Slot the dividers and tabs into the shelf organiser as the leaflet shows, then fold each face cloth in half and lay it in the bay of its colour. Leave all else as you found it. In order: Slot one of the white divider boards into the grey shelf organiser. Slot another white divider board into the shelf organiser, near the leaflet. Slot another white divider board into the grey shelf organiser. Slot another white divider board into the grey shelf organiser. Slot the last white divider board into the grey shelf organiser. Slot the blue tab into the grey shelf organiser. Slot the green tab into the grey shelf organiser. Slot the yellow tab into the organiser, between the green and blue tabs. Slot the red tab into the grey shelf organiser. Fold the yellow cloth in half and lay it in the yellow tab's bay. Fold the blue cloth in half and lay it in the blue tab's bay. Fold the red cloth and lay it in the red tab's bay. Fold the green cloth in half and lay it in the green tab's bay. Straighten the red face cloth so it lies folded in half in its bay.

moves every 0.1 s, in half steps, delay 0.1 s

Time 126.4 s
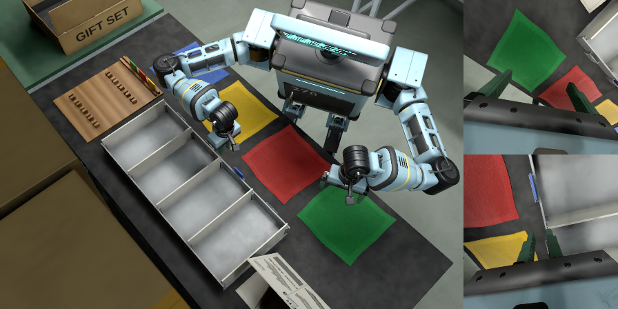C561 R491843453500600500424500435023e445802513 L586821393500600501408500538110e655799397

R436500575
R438502576500500503500
R438500576
R436500575
R438500573
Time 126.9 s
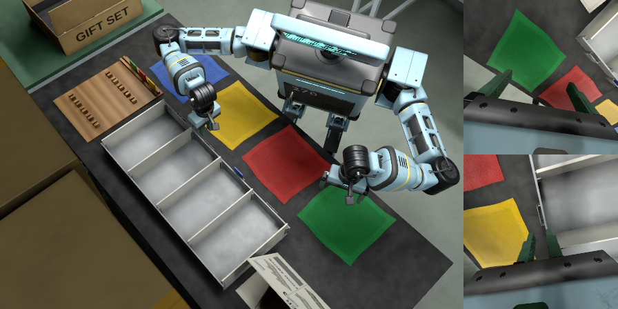C561 R474843474499600500424499435023e445796544 L586821393500600501408500538110e655799397

R439500574
R438500576
R436500575502500501500e541474591
R438498573
R438498573
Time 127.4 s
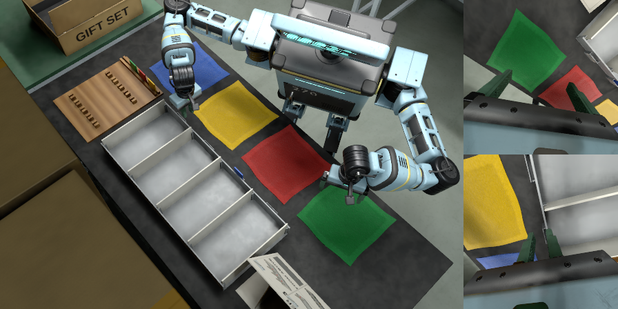C561 R457843494499600500424499436023e455787570 L586821393500600501408500538110e655799397

R438500576
R438500576
R438500576e544488550
R438500573e539494541
R438500573e536494536
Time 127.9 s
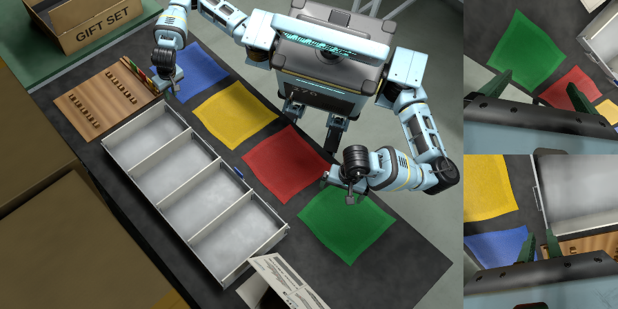C561 R440843515499600499424499436023e468782586 L586821393500600501408500538110e655799397

R439498574503500500500e529494528
R439498574
R439500574
R436500575
R438500576e511502509
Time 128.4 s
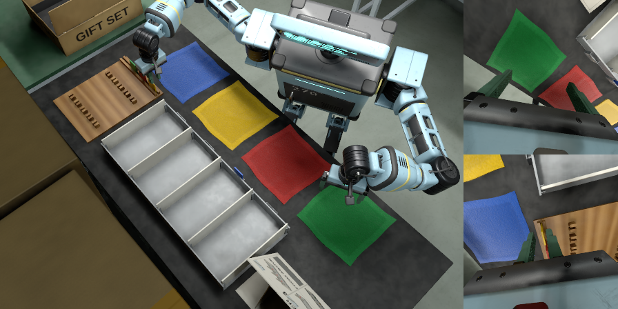C561 R423843535500600500424500436023e474780591 L586821393500600501408500538110e655799397

R439500574e507510508
R439500571
R438502573
R439506571500500500500
R445512564
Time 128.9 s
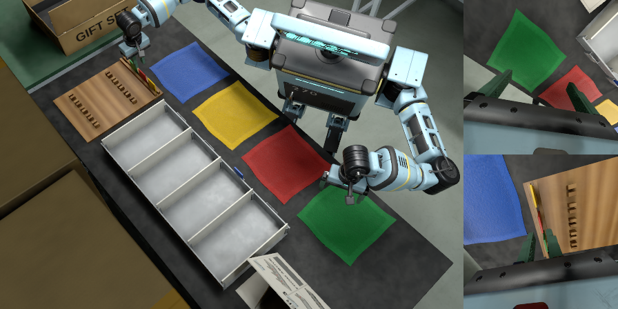C561 R407844556500600499424499436023e474782591 L586821393500600501408500538110e655799398

R454520553
R469532536
R484542518
R493542505
R497538500e498516499
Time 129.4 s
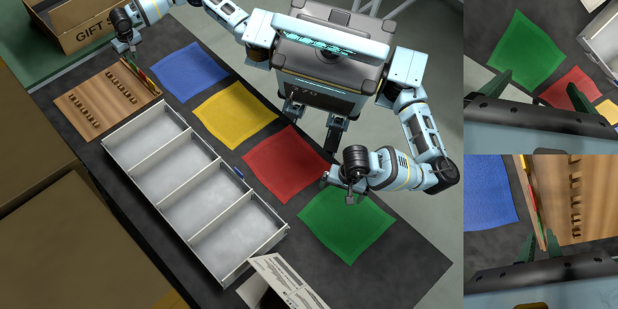C561 R399853564499600500424499436023e471784589 L586821393500600501408500538110e655799398

R500530500
R500522500
hold
hold
R500500500
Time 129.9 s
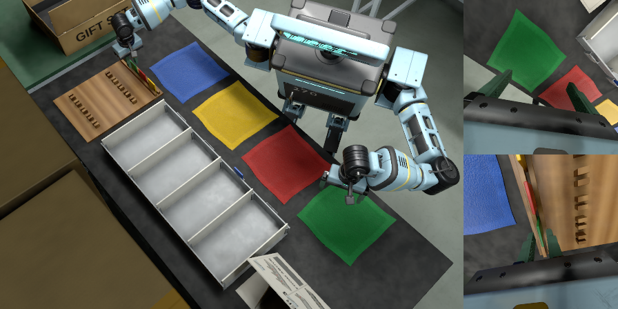C561 R399858564499600500423499436023e470787589 L586821393500600500408500538110e655799397

hold
R500502500500500500477
hold
hold
hold
hold
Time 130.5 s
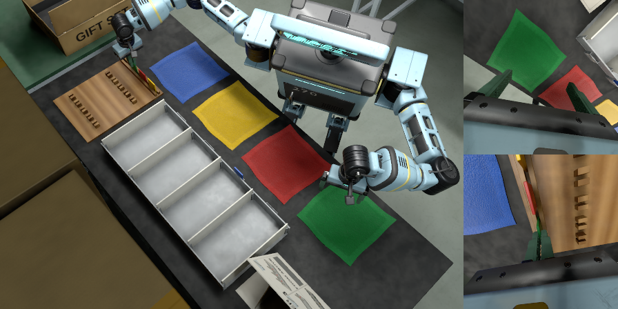C561 R399858564499600500423499436004e470787589 L586821393500600501408500538110e655799397

hold
R500488500
R500478500
R502466501
R503454500
R504442498
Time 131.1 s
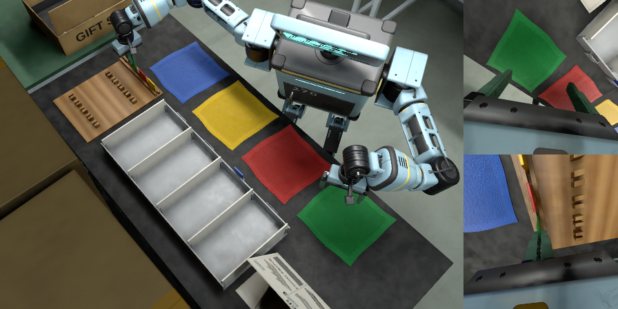C561 R400851564499600500424499436004e471785589 L586821393500600501408500538110e655799397

R508436493
R520440480
R534454463
R548474446
R556492432
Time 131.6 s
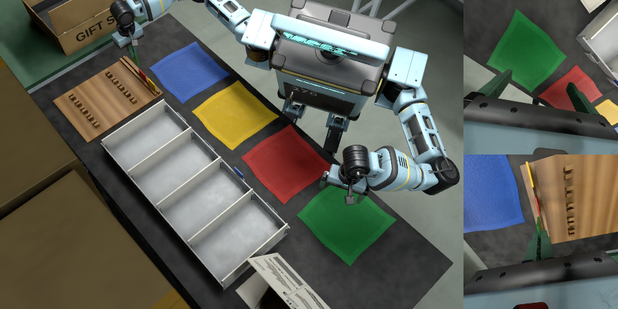C561 R407837557499600500424499436004e475780592 L586821393500600500408500538110e655799397

R561500426500500500500e509500507
R562502427e505502504
R561500426e498500499
R561500426e492500494
R561502426e487500490
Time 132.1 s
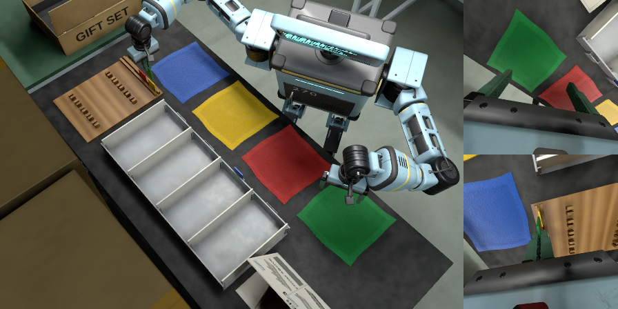C561 R423837536499600500423499436004e475780592 L586821393500600500408500538110e655799397

R561502426e483502486
R561500426e476504481
R561502426e471504475
R559504425e466506468
R559506425e461510462
